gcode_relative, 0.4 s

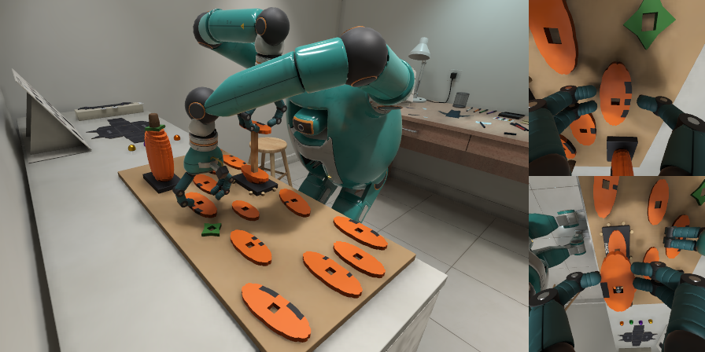R 400 72 988, 0 -15 -99, 100 -2 0, 38, tips 0 -29 130, 12 25 131, -12 28 131. L 580 77 844, 1 -14 -99, 100 0 1, 51, tips 0 35 132, 12 -33 132, -12 -33 133. Base. Camera 853 632 1206, -57 -69 -44, -77 63 1

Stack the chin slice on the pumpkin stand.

T1 G91 G1 X-0.1 Y-0.3 Z-25.2 A0.0 B0.0 C0.0 S23.7
T2 G91 G1 X0.0 Y0.0 Z0.0 A0.0 B0.0 C0.0 S51.1
